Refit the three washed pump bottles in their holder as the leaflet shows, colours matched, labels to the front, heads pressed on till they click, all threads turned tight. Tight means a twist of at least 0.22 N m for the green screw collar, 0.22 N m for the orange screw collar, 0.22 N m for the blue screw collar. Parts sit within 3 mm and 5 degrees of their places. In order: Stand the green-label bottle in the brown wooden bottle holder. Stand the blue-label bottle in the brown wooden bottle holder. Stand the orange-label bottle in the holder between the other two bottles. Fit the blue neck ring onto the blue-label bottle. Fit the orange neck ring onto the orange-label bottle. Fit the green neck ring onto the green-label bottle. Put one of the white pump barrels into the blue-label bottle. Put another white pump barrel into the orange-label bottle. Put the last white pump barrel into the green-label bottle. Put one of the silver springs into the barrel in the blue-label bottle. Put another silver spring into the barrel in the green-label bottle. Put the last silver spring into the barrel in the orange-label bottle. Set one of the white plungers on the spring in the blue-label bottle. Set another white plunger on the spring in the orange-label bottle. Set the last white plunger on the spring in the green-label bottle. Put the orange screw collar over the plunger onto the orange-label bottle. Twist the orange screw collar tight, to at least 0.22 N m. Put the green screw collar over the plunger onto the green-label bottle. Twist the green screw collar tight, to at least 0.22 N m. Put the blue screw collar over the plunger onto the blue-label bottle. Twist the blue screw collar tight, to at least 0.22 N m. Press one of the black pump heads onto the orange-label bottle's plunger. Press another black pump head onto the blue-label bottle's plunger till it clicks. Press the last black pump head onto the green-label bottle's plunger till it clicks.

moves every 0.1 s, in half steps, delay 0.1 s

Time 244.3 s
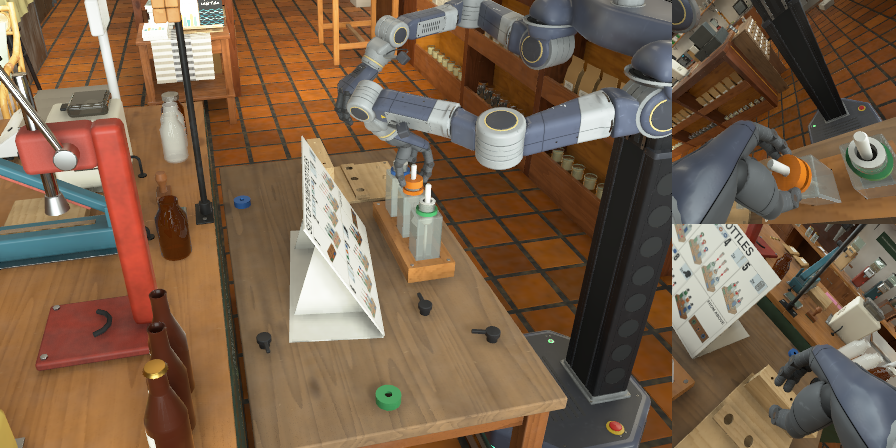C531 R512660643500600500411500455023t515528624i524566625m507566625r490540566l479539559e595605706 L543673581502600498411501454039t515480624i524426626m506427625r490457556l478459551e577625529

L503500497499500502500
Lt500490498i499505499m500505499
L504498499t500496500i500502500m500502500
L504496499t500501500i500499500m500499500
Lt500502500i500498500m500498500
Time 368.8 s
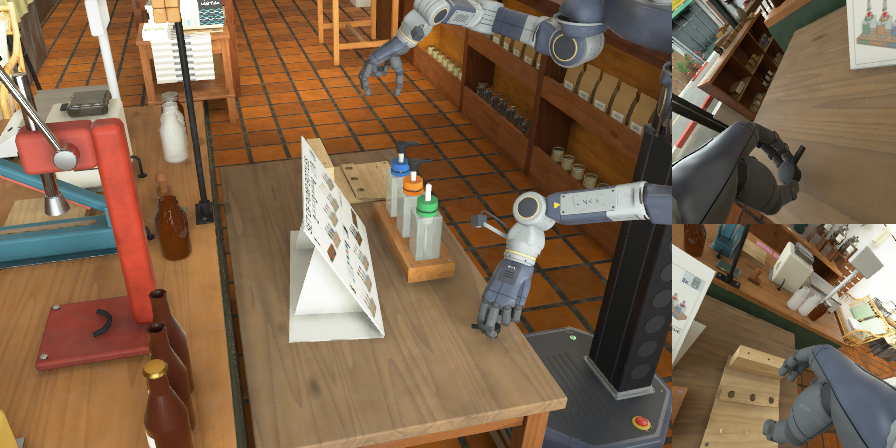C531 R529642647500600500401500516059t515510625i524584625m506584625r490540566l479539559e603610703 L574709492500600499557500582022t516472624i524435625m507434625r490460559l479460554e649628471

L487452536502552501500e510448491
L482450549500560500500r499499499l500499498e504450495
L480450556500562500500e497446497
L480450556502562501500e496440501
L480450556502564501500r500499499e489438507
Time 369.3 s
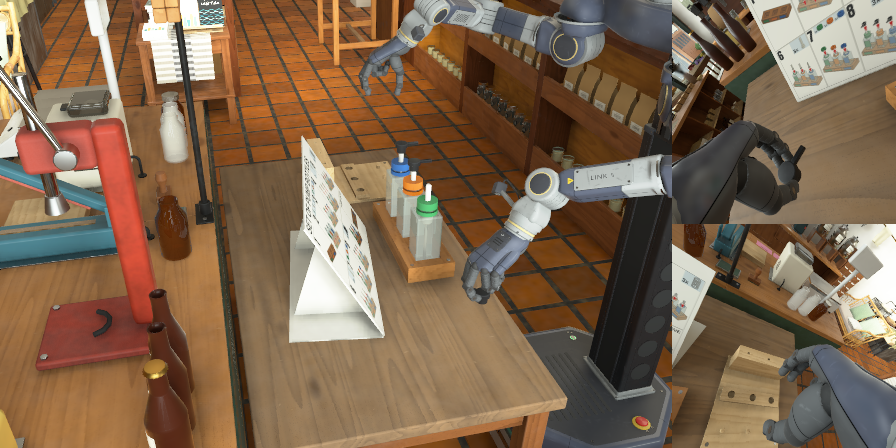C531 R530642647500600500401500516059t515510625i524584625m506584625r490540566l479539559e603610703 L570694504500600500592500538022t516472624i524435625m507434625r490458557l478458551e652614469

L480448555500564500500e486432510
L480448555500562500500e483448513
L478448554502562501500e486474510
L478450554502564501500e488506504
L480450556500564500500e485528499
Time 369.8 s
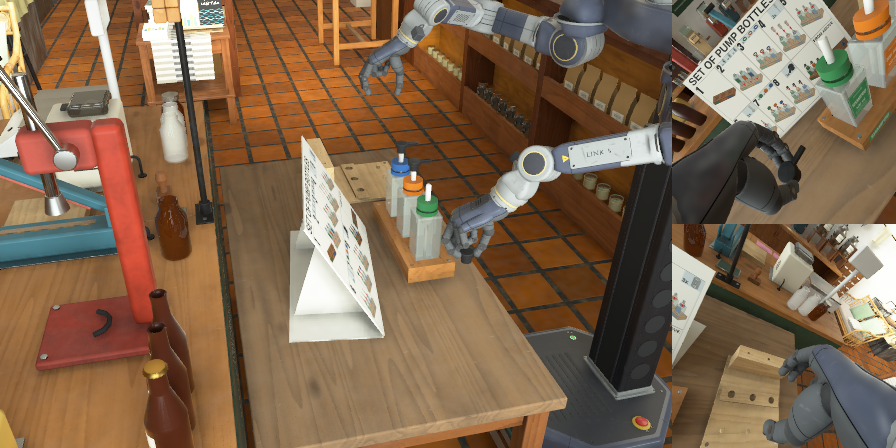C531 R529642647500600500401500516059t515510625i524584625m506584625r490540566l479539559e603610703 L563680519500600500598500479022t516472624i524435625m507434625r490458556l478458551e649600471

L481448559500564500500e473536503
L481446559502564501500e462534510
L481448559502564501500e452534517
L479448558500564500500e440532525
L479448558500564500500e430520536
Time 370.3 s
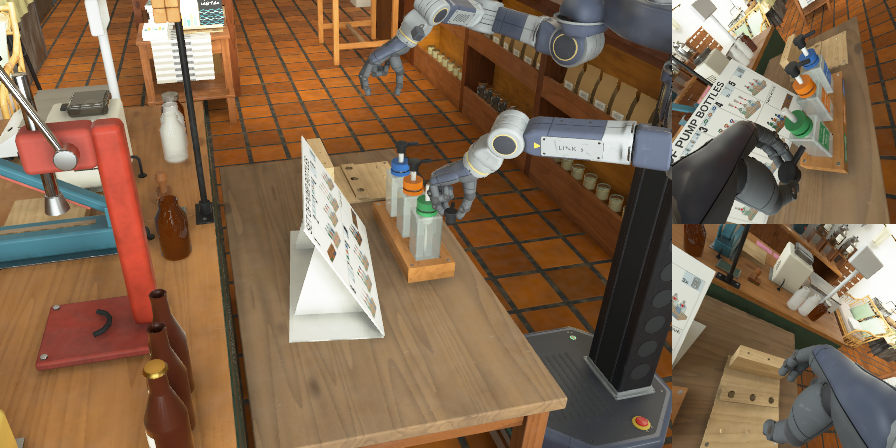C531 R529642647500600500401500516059t515510625i524584625m506584625r490540566l479539559e603610703 L557666536500600500568500427022t516472624i524435625m507434625r490458556l478458551e640607473

L479448558500564500500e421510548
L479446558499564502500e420502556
L482450555501562503500e422492563
L486464546500554500500
L488478534500546500500
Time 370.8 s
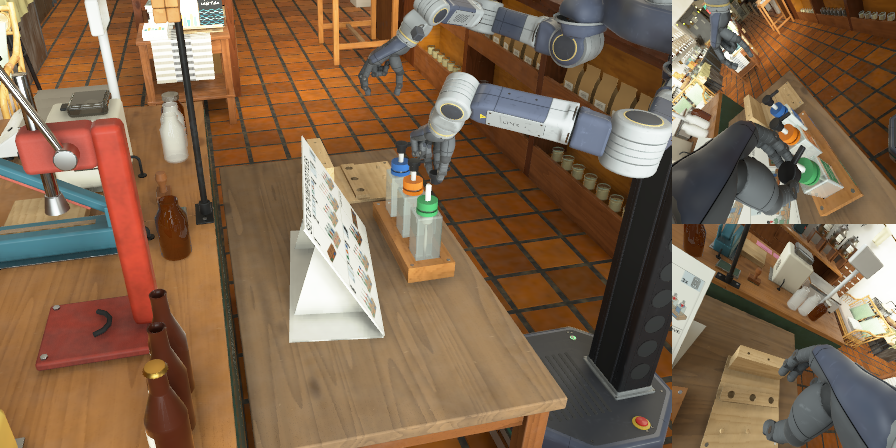C531 R529642647500600500401500516059t515510625i524584625m506584625r490540566l479539559e603610703 L551652551500600501515501401022t516472624i524435625m507434625r490458556l478458551e620609486

L492496523500540500500
L498510512500534500500
L500520506500530500500
L501522503499526502500
L502514501499514502500
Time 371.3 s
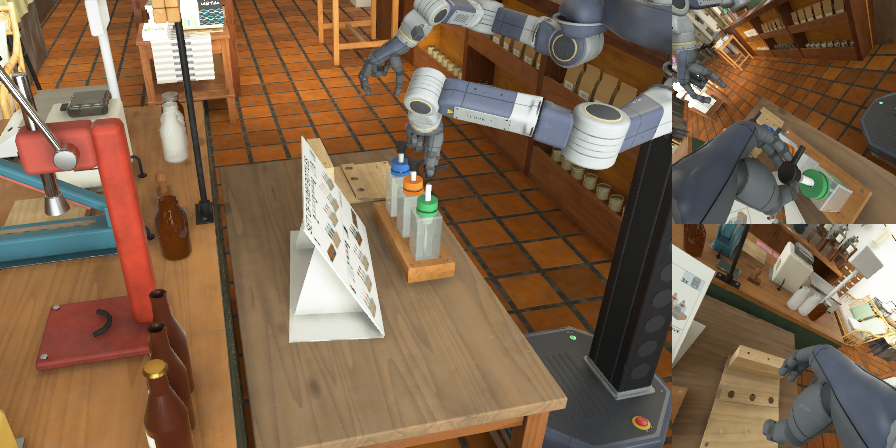C531 R529642647500600500401500516059t515510625i524584625m506584625r490540566l479539559e603610703 L549654556500600501480501402022t516472624i524435625m507434625r490458556l478458551e609611499

hold
L503500497500500500500
hold
hold
L501500498501506498500
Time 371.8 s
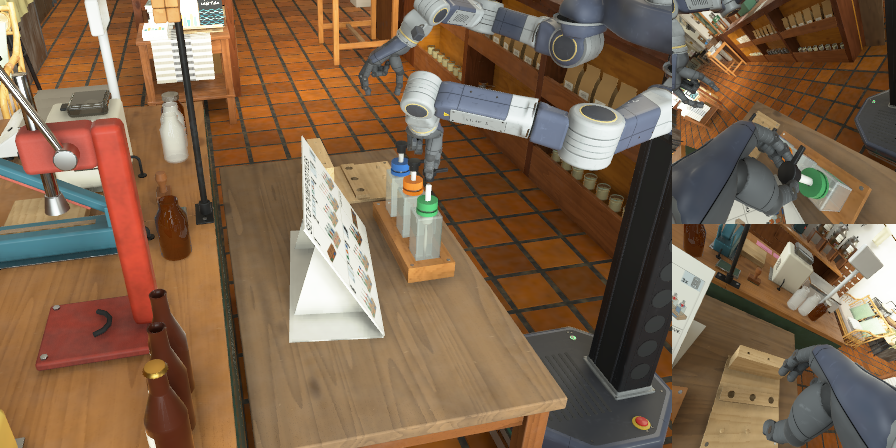C531 R529642647500600500401500516059t515510625i524584625m506584625r490540566l479539559e604610703 L549655556500600501476501403022t516472624i524435625m507434625r490458556l478458551e608612500

L499502496503510497500t500486496r500499500
L501502498503508499500
L503504499
L504506499e499498502
L505508498e497494503
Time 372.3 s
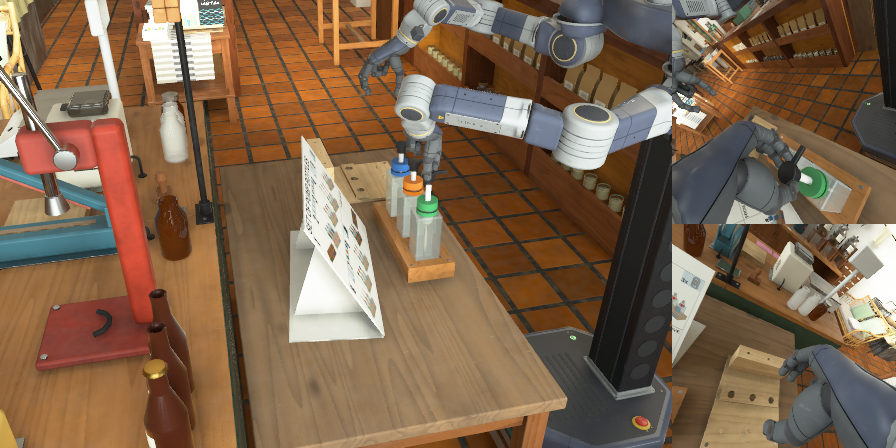C531 R529642647500600500401500516059t515510625i524584625m506584625r490540566l479539559e603610703 L548656556501600502471502404022t516472624i524435625m507434625r490457556l478458551e607613502

L503508497e497502503
L503508499
L502508501
L503508499
hold
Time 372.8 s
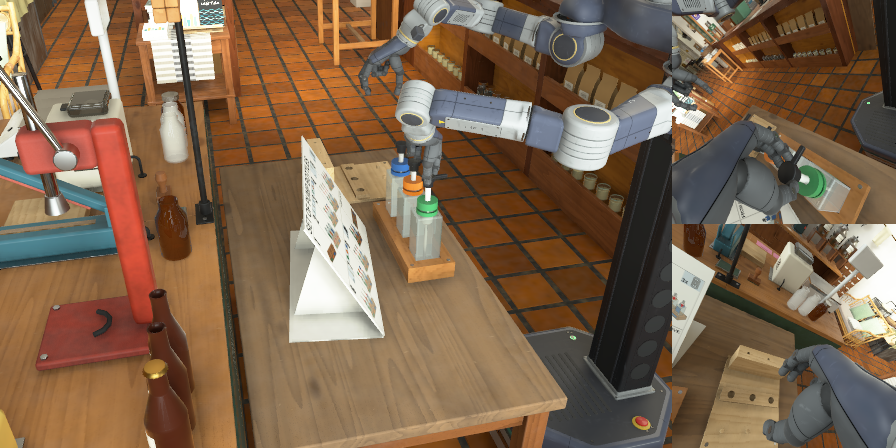C531 R529642647500600500401500516059t515510625i524584625m506584625r490540566l479539559e604610703 L548658556501600502471502404022t516472624i524435625m507434625r490457556l478458551e607613502

hold
hold
L503504499t500482495i499508498m499510497
Lt502471489i498514496m499515494l500500501
L503504499t502469487i498515495m499516493
L503510499t503468487i498515495m499517493
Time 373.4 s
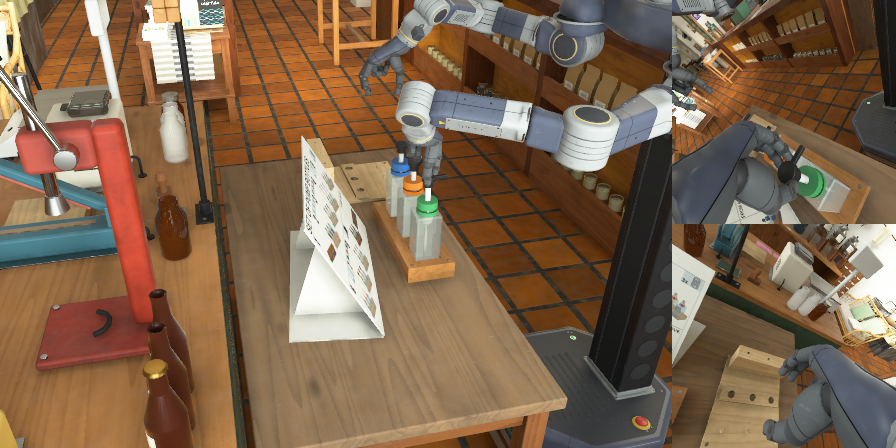C531 R529642647500600500401500516059t515510625i524584625m506584625r490540566l479539559e604610703 L548659556501600502471502404021t515471624i524435625m506435625r490457556l478458551e607614502

L503516499
L503520499
L501524496
L501528496
L501532498
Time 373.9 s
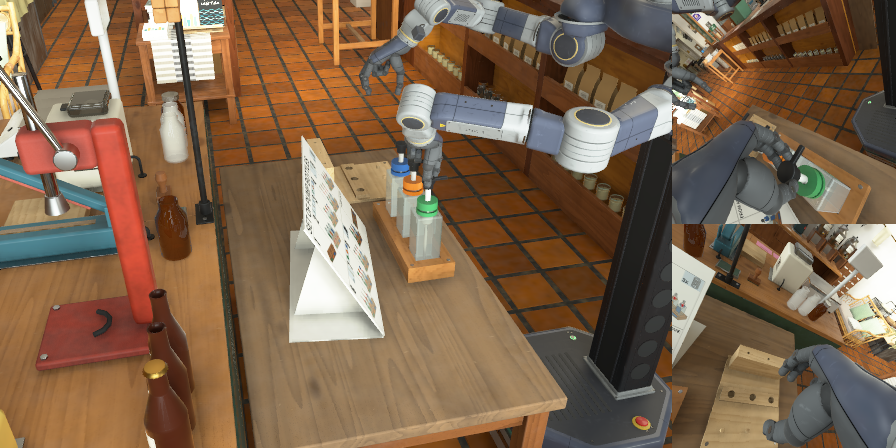C531 R530642647500600500401500516059t515510625i524584625m506584625r490540566l479539559e603610703 L548660556501600503471503404020t515470623i524436625m505435625r490457556l478458551e607615502

L501536496
L501540496
hold
L501528498
L501520498
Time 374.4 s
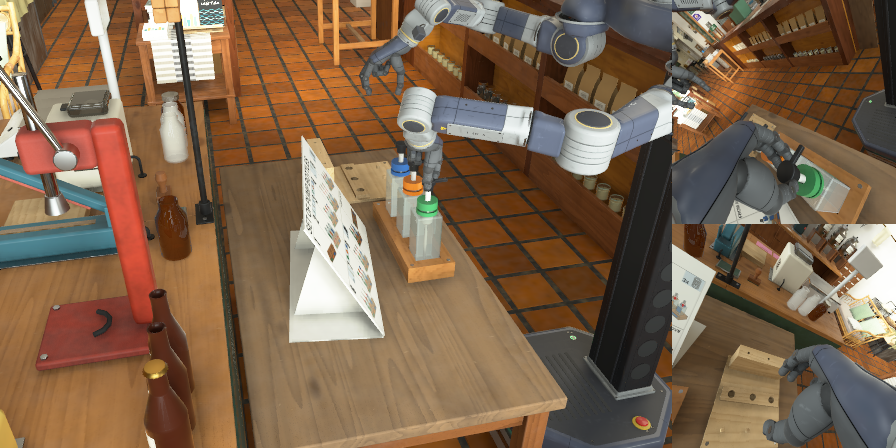C531 R530642647500600500401500516059t515510625i524584625m506584625r490540566l479539559e603610703 L548661556500600503471503404020t515471623i524436624m505435624r490457556l478458551e607616502

L501512498
L501506498
L503502499
L504500499
hold
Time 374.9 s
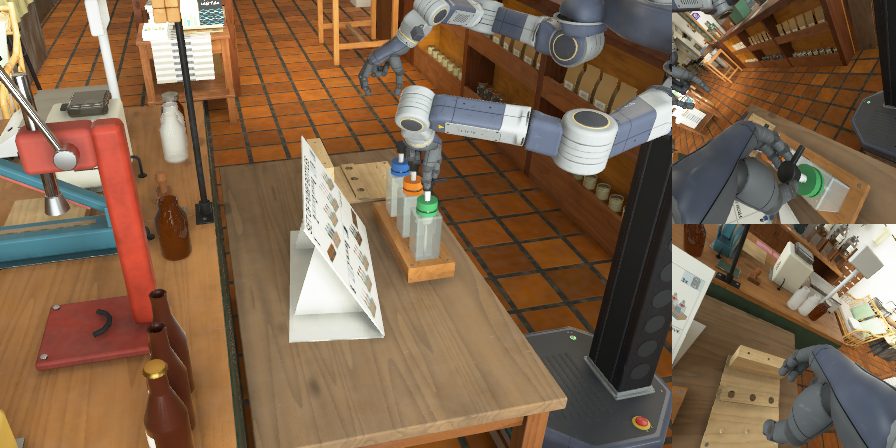C531 R529642647500600500401500516059t515510625i524584625m506584625r490540566l479539559e603610703 L548661556501600502471502404020t515471624i524436625m505435625r490457556l478458551e607616502

hold
L503504499t502475491i498512496m501512495
Lt501491498i499504499m500504499e499494502
Lt500501500i500499500m500499500
Lt500502500i500498500m499498500
Lt500503500i500497500m500497500
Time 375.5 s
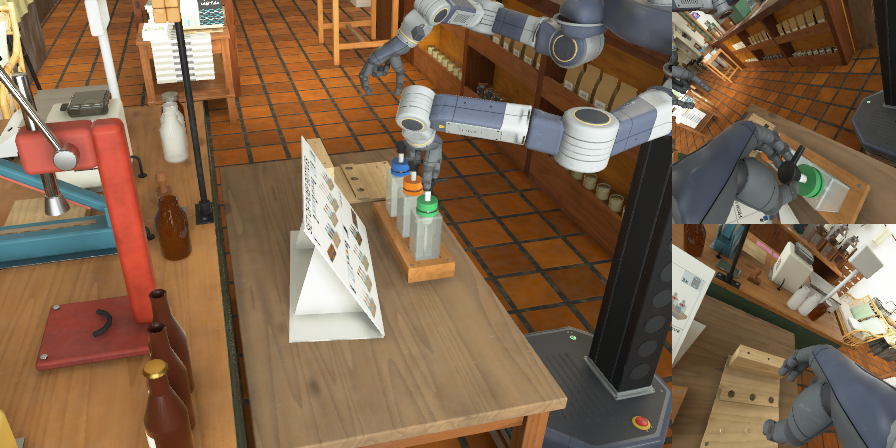C531 R530642647500600500401500516059t515510625i524584625m506584625r490540566l479539559e603610703 L548661556501600502471502404024t515473624i524434625m505434625r490457556l478458551e607615502

L503498499t500503500i500496500m500496500
L503478499500498500500t500508500i500492500m500493500r500502503l501502503
L505454498500494500500t500506500i500494500m501495500r500501503l500501503
L506432494500482500500r500502506l500501504
L509416488498466499500r500501503e523456470
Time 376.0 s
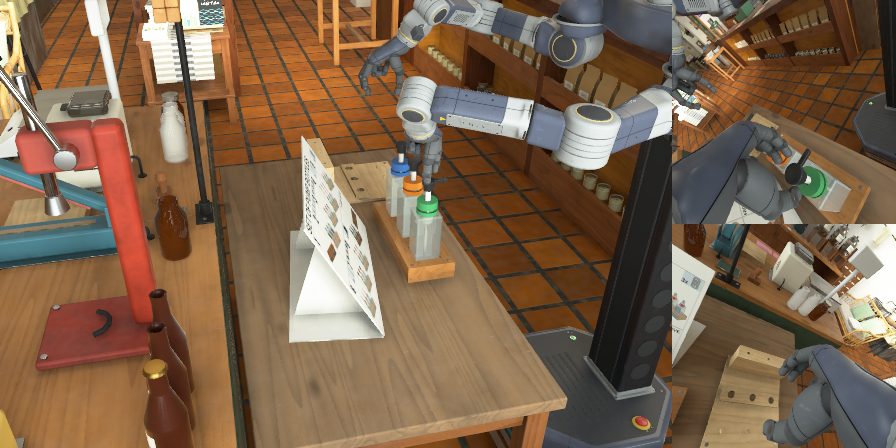C531 R529642647500600500401500516059t515510625i524584625m506584625r490540566l479539559e603610703 L548656556501600502473502404038t515479624i524427625m505427625r490458559l478460554e607613502

L515406471497454501500e538450452
L519404458499450502500m500499500r500500502l500500502e552450444
L521416448500454500500e554452451
L522434446500462500500r500500502e550462461
L518454456500470500500r500500502l501500501
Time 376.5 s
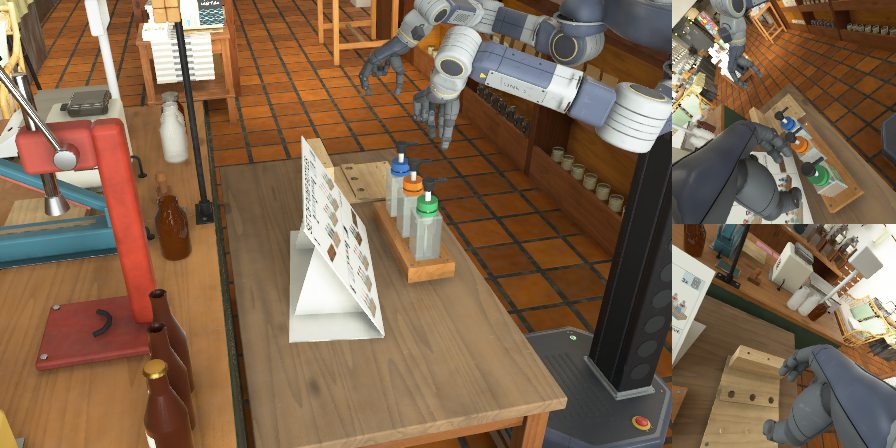C531 R530642647500600500401500516059t515510625i524584625m506584625r490540566l479539559e604610704 L552630546500600501517501401040t515481624i524426625m506426625r490459563l478460557e619599489

L516468467500480500500
L509482482500490500500r500500502
Lr500501501l500501501
hold
hold
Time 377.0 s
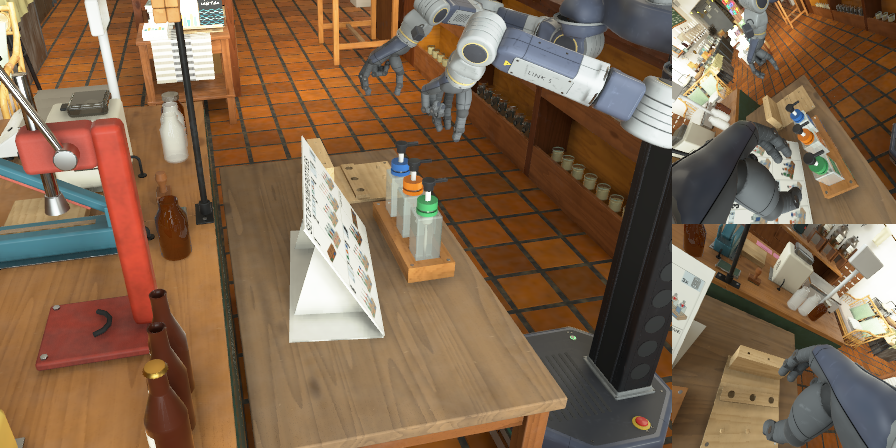C531 R529642647500600500401500516059t515510625i524584625m506584625r490540566l479539559e603610703 L554625540500600501529501404040t515481624i524426625m506425625r490460566l478460559e626595484

Ll501500501
hold
L504500499
L505500498
hold
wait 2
